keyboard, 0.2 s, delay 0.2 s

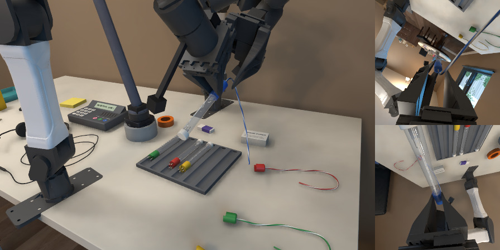R 42 166 481, 43 71 56, -80 2 60, 17. L 69 156 517, -57 42 -71, 82 32 -47, 38. Camera 387, -3 44 90, 100 6 0

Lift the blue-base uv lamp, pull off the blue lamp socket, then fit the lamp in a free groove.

R> x5 L> a2 f2 s4
